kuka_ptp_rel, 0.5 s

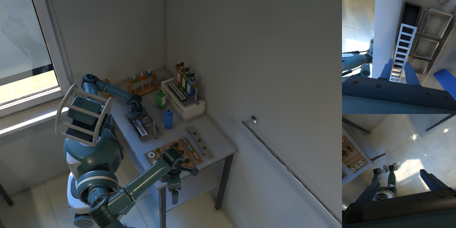R joints -9 134 36 96 -44 103 -151, 362 -316 472, 0 0 -100, 0 -100 0, 110. L joints 99 102 -119 127 -104 75 -43, 269 418 76, 0 -1 -100, 94 34 0, 32. Torso joints 408. Base. Camera 230 -1006 1640, 12 68 -72, 99 -16 1

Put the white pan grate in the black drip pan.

R: PTP_REL {A1 0.01, A2 -0.05, A3 -0.03, A4 0.12, A5 -0.03, A6 -0.08, A7 0.04}
L: PTP_REL {A1 -0.50, A2 3.96, A3 -1.60, A4 -5.39, A5 -0.24, A6 -2.81, A7 -8.81}
L: GRIP(28.2)
